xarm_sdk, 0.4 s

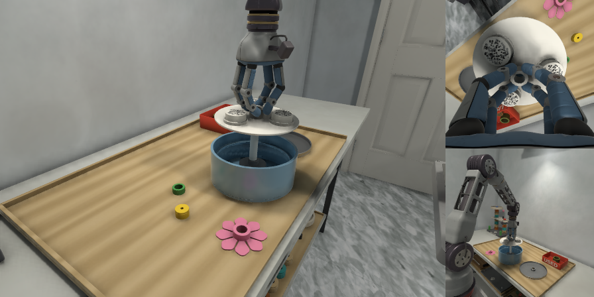R 758 140 192, 0 0 -100, 49 87 0, 6, tips 19 -12 146, 18 10 147, -18 10 146, -18 -11 146. Base. Camera 509 640 362, 50 -75 -44, -83 -56 1
arm.set_servo_cartesian([758.1, 140.3, 192.2, -179.9, -0.2, 150.6])
arm.set_gripper_position(40)
arm.move_thumb(19.0, -11.6, 146.2)
arm.move_index(18.4, 10.4, 146.7)
arm.move_middle(-18.4, 10.4, 145.5)
arm.move_ring(-18.4, -11.1, 146.2)
base.move(0.0, 0.0, 0.0)

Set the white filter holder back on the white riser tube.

arm.set_servo_cartesian([758.7, 141.7, 186.3, -179.9, -0.3, 150.6])
arm.set_gripper_position(0)
arm.move_thumb(18.5, -6.9, 144.4)
arm.move_index(18.4, 1.4, 143.0)
arm.move_middle(-18.4, 4.6, 143.1)
arm.move_ring(-18.4, -3.6, 143.4)
